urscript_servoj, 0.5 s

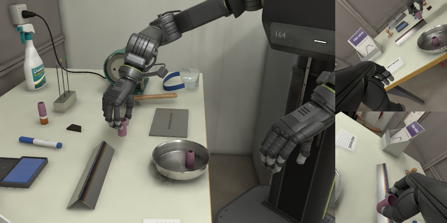R joints 53 47 -61 97 -134 60 -147, 587 -204 108, 1 0 -100, 97 24 1, 15, tips 13 24 104, 18 51 106, 3 52 105, -10 45 102, -23 47 92. L joints 89 64 -104 120 62 -45 35, 488 192 161, 0 0 -100, -85 53 0, 49, tips 13 -8 105, 18 -70 105, 3 -70 105, -10 -71 102, -23 -73 92. Torso joints 671. Camera 955 409 479, -59 -69 -43, -76 65 1
servoj([0.9177, 0.8194, -1.0594, 1.6850, -2.3402, 1.0543, -2.5590]) # right
rq_move(207) # right
set_thumb([0.013, 0.024, 0.104]) # right
set_index([0.018, 0.051, 0.106]) # right
set_middle([0.003, 0.052, 0.105]) # right
set_ring([-0.010, 0.045, 0.102]) # right
set_little([-0.023, 0.047, 0.092]) # right
servoj([1.5618, 1.1238, -1.8067, 2.0951, 1.0802, -0.7912, 0.6074]) # left
rq_move(99) # left
set_thumb([0.013, -0.008, 0.105]) # left
set_index([0.018, -0.070, 0.105]) # left
set_middle([0.003, -0.070, 0.105]) # left
set_ring([-0.010, -0.071, 0.102]) # left
set_little([-0.023, -0.073, 0.092]) # left
set_torso([0.671])

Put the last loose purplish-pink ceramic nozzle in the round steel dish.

servoj([0.8527, 0.7289, -1.1567, 1.9215, -2.4593, 1.1067, -2.4941]) # right
rq_move(255) # right
set_thumb([0.015, 0.039, 0.100]) # right
set_index([0.017, 0.041, 0.103]) # right
set_middle([0.004, 0.047, 0.103]) # right
set_index([0.018, -0.071, 0.105]) # left
